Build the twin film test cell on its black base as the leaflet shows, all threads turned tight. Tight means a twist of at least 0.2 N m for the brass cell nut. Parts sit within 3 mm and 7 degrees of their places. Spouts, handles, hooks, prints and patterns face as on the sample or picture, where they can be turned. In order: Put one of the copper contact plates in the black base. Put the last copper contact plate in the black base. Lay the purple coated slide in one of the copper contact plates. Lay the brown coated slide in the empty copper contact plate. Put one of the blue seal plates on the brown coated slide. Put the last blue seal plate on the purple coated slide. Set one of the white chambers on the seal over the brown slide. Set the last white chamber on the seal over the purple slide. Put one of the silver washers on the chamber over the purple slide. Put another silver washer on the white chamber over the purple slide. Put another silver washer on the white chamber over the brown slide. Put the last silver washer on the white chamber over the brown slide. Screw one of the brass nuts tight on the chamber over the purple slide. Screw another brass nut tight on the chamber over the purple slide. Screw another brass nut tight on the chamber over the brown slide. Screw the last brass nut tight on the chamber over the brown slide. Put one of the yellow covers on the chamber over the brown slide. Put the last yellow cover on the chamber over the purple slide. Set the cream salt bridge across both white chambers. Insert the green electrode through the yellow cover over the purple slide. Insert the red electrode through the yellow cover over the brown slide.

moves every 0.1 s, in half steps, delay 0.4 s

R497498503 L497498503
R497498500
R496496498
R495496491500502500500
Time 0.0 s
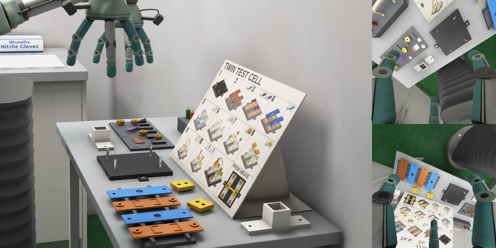C516 R464553560500600500479500598142t500418647i571541647m429541647e412491511 L465567648500600500521500402142t500582647i571459647m429459647e433522709

R494494487500504497500
R492494478500504497500
R489494472502506496500e481504484
R489496465503506497500e476506481
R486496459503508497500e472510476
R484498456503508497500e468516472
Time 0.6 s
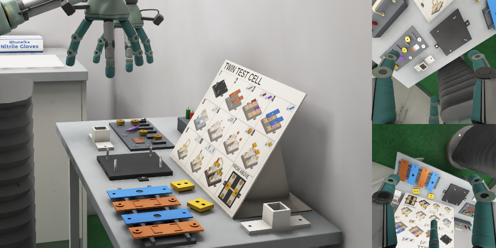C516 R464553558501600500480500598142t500418647i571541647m429541647e411491510 L465567648500600500521500402142t500582647i571459647m429459647e433522709

R481498453505510496500e466518469
R479502450506510498500e463522466
R477504448507510496500e462528464
R474510448509508498500e460534463
R473516450509508498500e462540461
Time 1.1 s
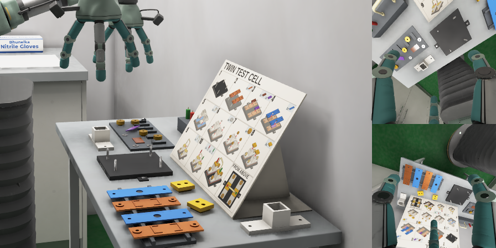C516 R461553548503600503486497599142t500418647i571541647m429541647e404493504 L465567648500600500521500402142t500582647i571459647m429459647e433522709

R473522452510506499500e464544460
R472526458513506500500e466550460
R472532464513504500500
R473536471514502501500
R475542480514498501500
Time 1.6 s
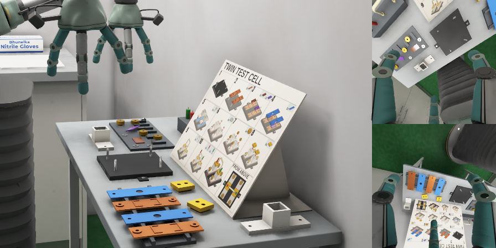C516 R456556536506599510493490599142t500418647i571541647m429541647e394501495 L465567648500600500521500402142t500582647i571459647m429459647e433522709

R478544487514496501500e488572468
R482548497516492500500e498580470
R485548507517490501500e505584472
R487548516515486503500e513578478
R492546525514484501500e523576483
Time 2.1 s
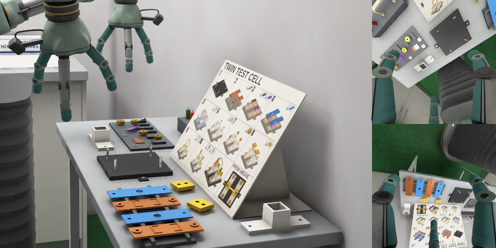C516 R451564529506597522495478598142t500418647i571541647m429541647e385515486 L465567648500600500521500402142t500582647i571459647m429459647e433522709

R496544535513480500500e532574488
R499540543510478499500e540570492
R500536550509474498500e551566498
R503532553506472498500e557558502
R504526557505472496500e562548508
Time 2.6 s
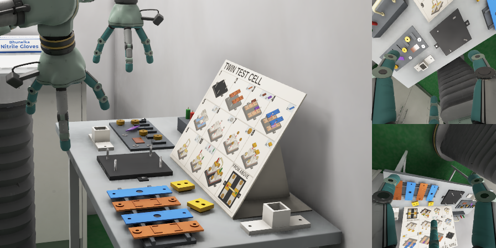C516 R449576532502594535485466593142t500418647i571541647m429541647e385533480 L465567648500600500521500402142t500582647i571459647m429459647e433522709

R504520557502470496500
R504514557499468496500
R505510556498468494500e567520520 Le500500497
R504506554496468493500e565510524
R504502551494468492500e565496524 Le502500496
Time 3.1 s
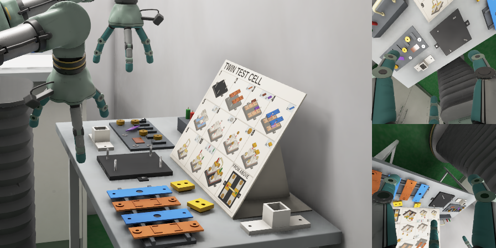C516 R450585545495592540463461584142t500418647i571541647m429541647e399549480 L465567648500600500521500402142t500582647i571459647m429459647e433522709

R502500548491468492500e564488529
R502496540488472492500e557482527
R501492536487474490500e553474528
R502490530485476489500e547468528
R499488524484478490500e542468525
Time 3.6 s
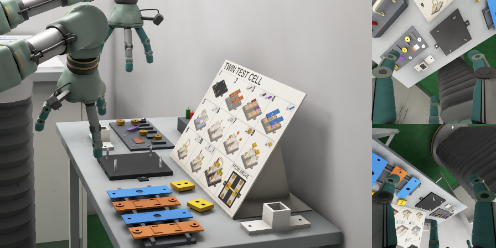C516 R451587556490593535443466575142t500418647i571541647m429541647e411551483 L465567648500600500521500402142t500582647i571459647m429459647e433522709

R500488518484478490500e538466526
R502488514484480490500e532460525
R502488512485484492500e526458525
R501488510485486492500e522464520
R500488506485488492500e520468520
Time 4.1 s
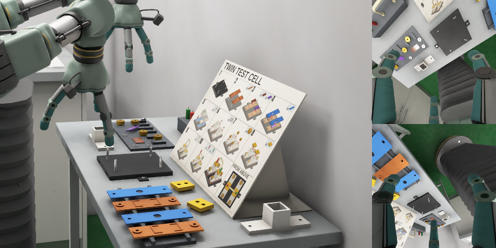C516 R452586562491597522427479564142t500418647i571541647m429541647e422545489 L465567648500600500521500402142t500582647i571459647m429459647e433522709

R500488503486488493500e516468518
R500486500488490495500e511468517
R500488500489492493500e510474515
R498490501490494495500e509476513
R498492501493496495500e506482510
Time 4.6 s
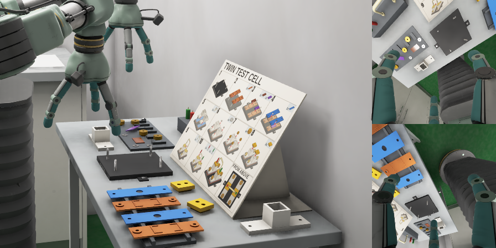C516 R453584564496600508417492556142t500418647i571541647m429541647e428535495 L465567648500600500521500402142t500582647i571459647m429459647e433522709

R498492501495498497500e505486509
R498494501496498498500e505492506
Re505494506
hold
hold
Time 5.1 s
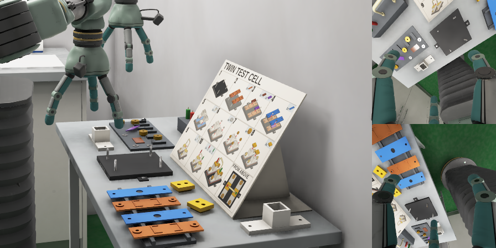C516 R454582563500600501415499552142t500418647i571541647m429541647e429530497 L465567648500600500521500402142t500582647i571459647m429459647e433522709

hold
hold
hold
R496496501
R494494502
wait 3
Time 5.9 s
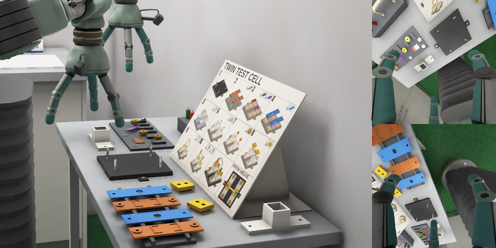C516 R454582563500600500414500552142t500418647i571541647m429541647e430529498 L465567648500600500521500402142t500582647i571459647m429459647e433522709

B502499502
B509492510
B521481521
B531473531
B534471534
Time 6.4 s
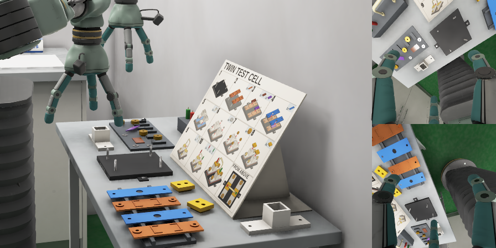C516 R453581563500600500414500552142t500418647i571541647m429541647e430529498 L465567648500600500521500402142t500582647i571459647m429459647e433522709

B530475530
B520483519
hold
hold
hold
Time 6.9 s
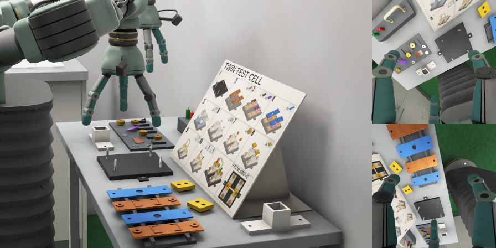C516 R475582564499600500410499543142t500418647i571541647m429541647e453529497 L479568650499600500530500405142t500582647i571459647m429459647e439522708

hold
hold
hold
hold
hold
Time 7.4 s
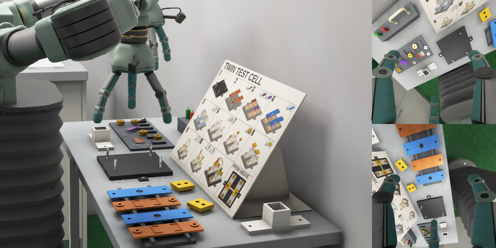C516 R476580566501600500409501541142t500418647i571541647m429541647e463528498 L478566652501600500532500405142t500582647i571459647m429459647e441521709

hold
hold
hold
R503504497500488500500t500502500i498499500m502499500 L495510515500492500500t500497500i498501500m502501500
R505510496500474500500t500511500i491495500m509495500 L488524532500484500500t500489500i490506500m510506500
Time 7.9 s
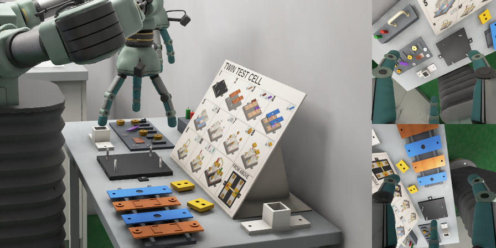C516 R479581565500600500409500541142t500418647i571541647m429541647e463529497 L481567651500600500532500405142t500582647i571459647m429459647e441522708

R506520492500454500500t500512500i490494500m510494500 L477542556500472500500t500488500i490506500m510506500
R508526491500438500500t500511500i491495500m509495500 L468554577500464500500t500490500i490506500m510506500
R511530488500424500500t500507499i491495499m509495499 L464566591500456500500t500493500i491505500m509505500
R514532486500418500500t500506500i491495500m509495500 L464570596500452500500t500494500i490505500m510505500
R515536484500416500500t500505500i491495500m509495500 L464572596500452500500t500495500i490505500m510505500
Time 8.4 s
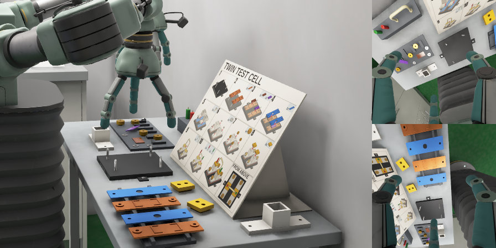C516 R480583564500600500404500527130t500427647i563536647m437536647e463530497 L479571656500600500541500409129t500573647i563464647m437464647e439525713

R516536481500416497500t500506500i490494500m510494500 L462572598500452500500t500494500i491506500m509506500
R514536483500416497500t500507500i490494500m510494500e495510494 L461574596500452500500t500493500i490506500m510506500
R514536483500416500500t500508500i490494500m510494500e496506495 L462572598500450500500t500492500i490506500m510506500
R515536484500414500500t500508500i491495500m509495500 L464570594500452500500t500492500i490506500m510506500
R517534486500414500500t500508500i496498500m504498500 L466564587500456500500t500492500i490506500m510506500
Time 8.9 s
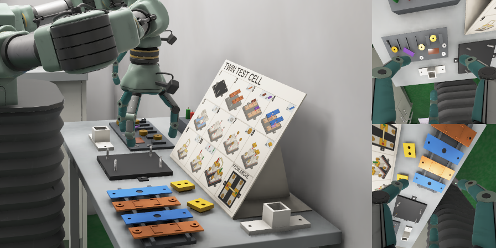C516 R483591561499600500404499470106t500436647i552530647m448530647e462533495 L472586676500600500569500427105t500564647i551470647m449470647e430536728

R515536484502414499500t500508500i496498500m504498500 L473550567502466499500t500492500i490506500m510506500
R517536483502416499500t500508500 L480534548502476499500t500492500i489506500m511506500
R516536481500416500500t500501500i494497499m506497499 L489516525t500489500i489506500m511506500e484520509
R516536481499416498500t500509498i484491496m516491496 Lt500488500i489506500m511506500
R515534484499420498500t500503500i497498500m503498500 Lt500488500i495503500m505503500
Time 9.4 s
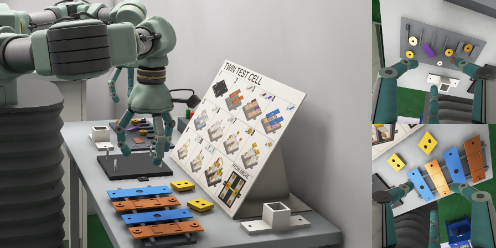C516 R487600557500600500445500416080t500448647i540523647m460523647e460536493 L464603697500600499591500458075t500552647i537479647m463479647e413549743

R514530486502426499500i504502501m496502501 Lt500487500i496503500m504503500
R509522489500442500500 Lt500487500
R506514492500458500500 L497498500t500494498i490506496m510506496
R502506496500478500500 Lt500497500i499500500m501500500
Lt500498500
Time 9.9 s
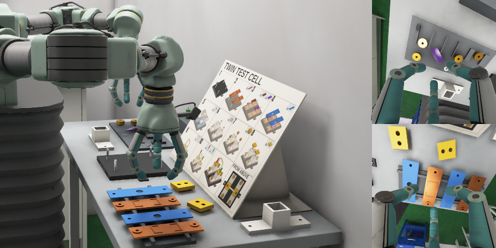C516 R491609553500600500508500400060t500457646i530518645m470518645e459539491 L462606702500600500594500465044t500536647i524486647m476486647e408553746

hold
hold
hold
hold
hold
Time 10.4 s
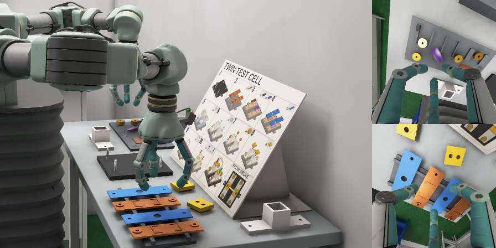C516 R493612552500600500533500405071t500456647i538522647m462522647e459541491 L462606702500600500594500465033t500526647i521488647m479488647e408553746

L497496500
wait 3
R498510501
R500526503
R500540503
R500546503500500497500
R497544503
R497538503
R498528501
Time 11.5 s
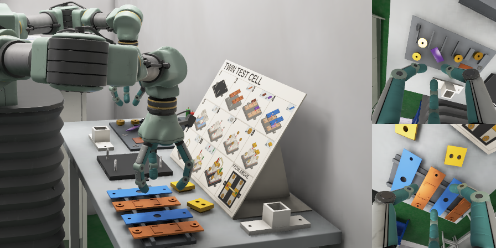C516 R493614552499600500532500405071t500456647i538522647m462522647e460541491 L462606702500600500594500465034t500525647i522487647m478487647e408553746

R497518500
R497508500
R497502500
hold
hold
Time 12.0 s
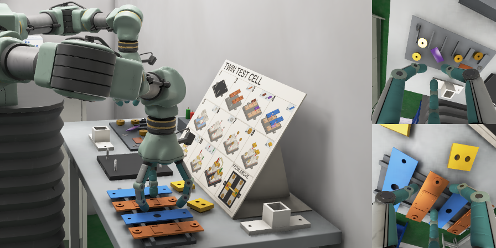C516 R493625553500600500532500405071t500456647i538522647m462522647e462545493 L462606702500600500594500465034t500525647i522487647m478487647e408553746

Rt500505500i496497500m504497500
hold
Rt500505500i495497500
Rt500505500i495497500m505497500
Rt500500499i495497500m505497500
Rt500499500i495497500
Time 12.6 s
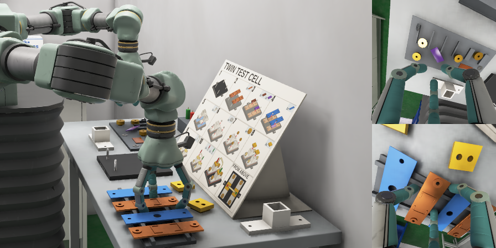C516 R493626553500600500532500405068t500458647i536521647m463521647e462545493 L462606702500600500594500465034t500525647i522487647m478487647e408553746

Ri495497500m505497500
Ri500500499
Rm505497500
Rm505497500
Ri501500500m506497499
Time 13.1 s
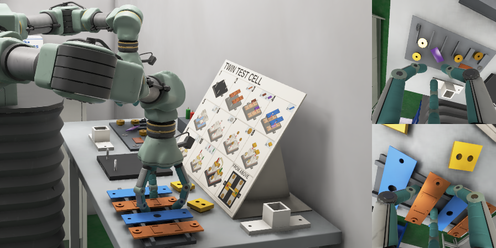C516 R493626552500600500532500405059t500460647i530518647m467519647e462545493 L462606702500600500594500465034t500525647i522487647m478487647e408553746

Rm506496499
Rm506496499
hold
Rm502498500
Rt500506499i495497499m505496498
Rt500511498i489493497m511493496
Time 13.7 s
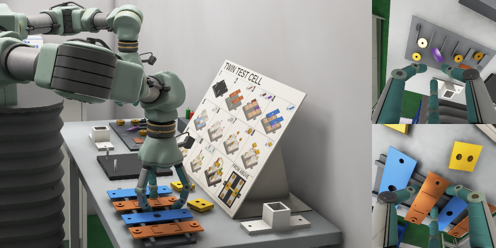C516 R493626553500600500532500405057t500459647i531518646m472517647e462545493 L462606702500600500594500465034t500525647i522487647m478487647e408553746

Rt500514496i485491494m515490493
Rt500514496i488492495
Rt500516496i492491497m509489496
Rt500515496i496491498m505489497
Rm503488498
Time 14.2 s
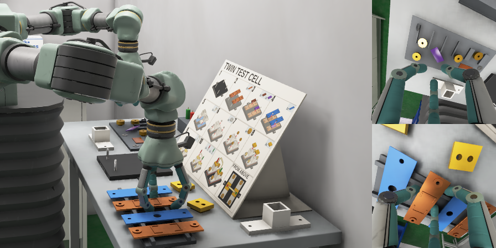C516 R493626553501600500532500405049t500460647i526516646m477516646e462545493 L462606702500600500594500465034t500525647i522487647m478487647e408553746

hold
Ri497490498m503487497
R498486501
R498468501
R494450518
R488442547i499490498m502487496
R481446582
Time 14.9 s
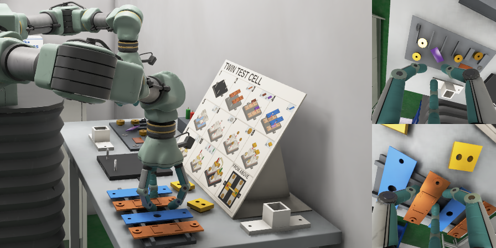C516 R493626553501600500532500405044t500460646i522515644m482515645e462545492 L462606702500600500594500465034t500525647i522487647m478487647e408553746

R477462609 L497498503
R472478624
R471486630i500490498m501488497
R471488630
R471488627
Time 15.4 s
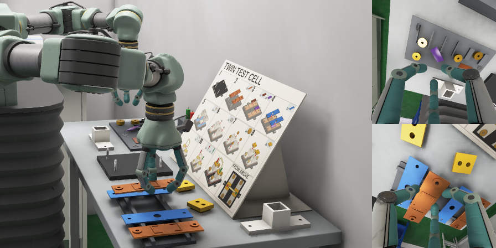C516 R492616560501600500532500405044t500459647i522514644m481513645e465541496 L462606701500600500594500465034t500525647i522487647m478487647e408553746

R471488627e558490630
R471486627e547488633
R471486627
R471488627
R472492621
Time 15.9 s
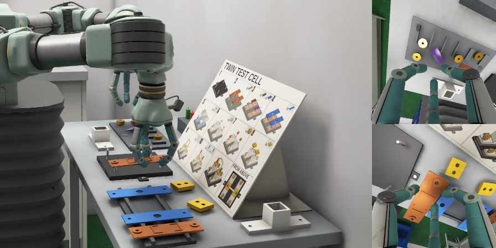C516 R486613589501600500532499405044t500459647i522513644m481513645e483537522 L462606702500600500594500465034t500525647i522487647m478487647e408553746

R474502614
R479514589
R487528553
R494528518
R498518501
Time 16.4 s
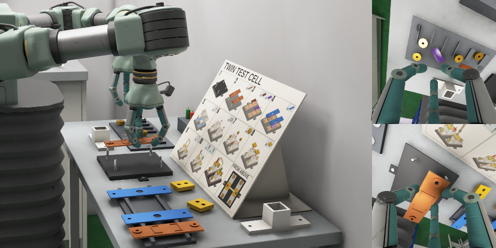C516 R480611619501600500532499405044t500459647i522513644m481513645e492535553 L462606702500600500594500465034t500525647i522487647m478487647e408553746

R499504496
hold
Ri501491499
hold
hold
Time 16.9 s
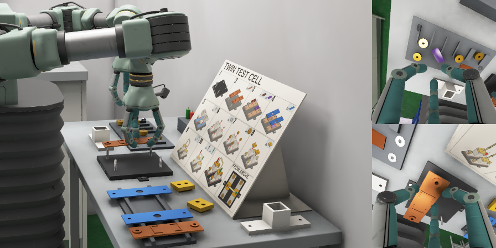C516 R477617632501600500532500405044t500459647i522513644m481513645e493539566 L462606702500600500594500465034t500525647i522487647m478487647e408553746

hold
R500496494
hold
hold
hold
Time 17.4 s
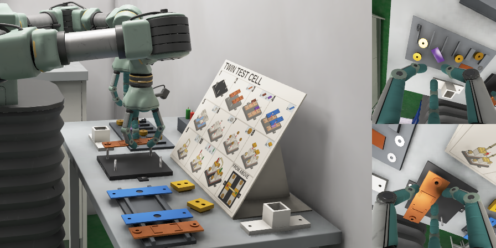C516 R477617632501600500532500405044t500459647i522513645m481513645e493539566 L462606702500600500594500465034t500525647i522487647m478487647e408553746

R499498498
R499502498500498503500
R499506498500496506500
R497508497500496506500
R497510497
R497510497
R497510497
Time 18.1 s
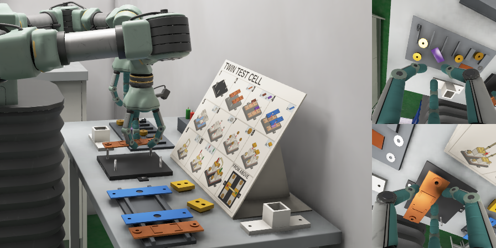C516 R477617632500600500533500405044t500459647i522513645m481513645e493539566 L462606702500600500594500465034t500525647i522487647m478487647e408553746

R499508498
R499508498
R499508498
R497510497
R497510497500500500500
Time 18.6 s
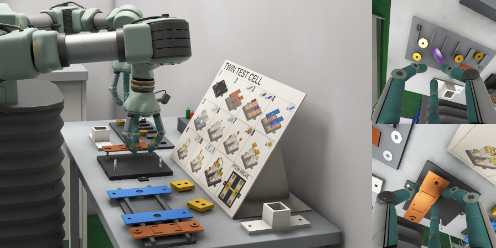C516 R477620631498600500534500406044t500459647i522513645m481513645e493542566 L462606702500600500594500465034t500525647i522487647m478487647e408553746

R499508498
R499508498
R499508498
R497506497
hold
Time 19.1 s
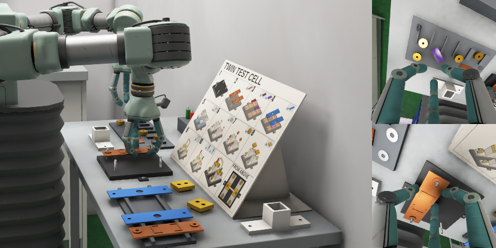C516 R477623631498600499534500406044t500459647i522513645m481513645e493544566 L462606702500600500594500465034t500525647i522487647m478487647e408553746

R499496498
hold
R499496498
hold
hold
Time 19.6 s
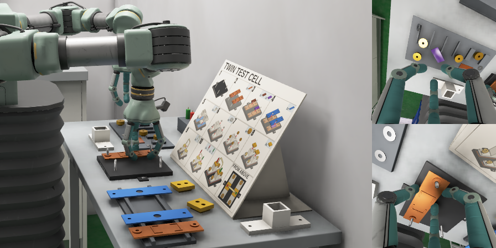C516 R477625632498600500534501406044t500459647i522513645m481513645e493545566 L462606702500600500594500465034t500525647i522487647m478487647e408553746

hold
Rt500510498i499496499m502495499
R499498496t500501500i500499500m500499500
Rt500499500i501501500m499501500
Rt500497500i503501500m497501500
R499498498t500497500i504501500m496501500
Rt500494500i510505501m491505501
